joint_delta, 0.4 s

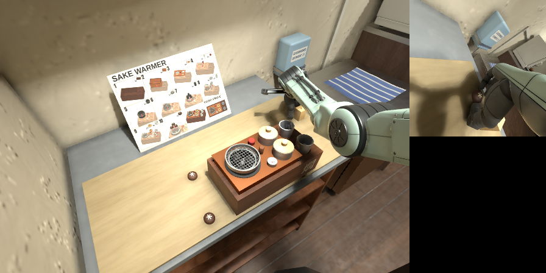R joints 92 42 39 -33 -55 39, -30 -725 11, -19 9 -98, -53 -85 2, 26, tips 22 25 129, 22 88 130, 8 53 90, -13 49 80. Torso joints 749. Base. Camera 391 -29 651, -3 -69 -72, -99 11 -7

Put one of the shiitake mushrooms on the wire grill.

R500499500500501501494t500505500i500495500m500500500r500500501 B500500500
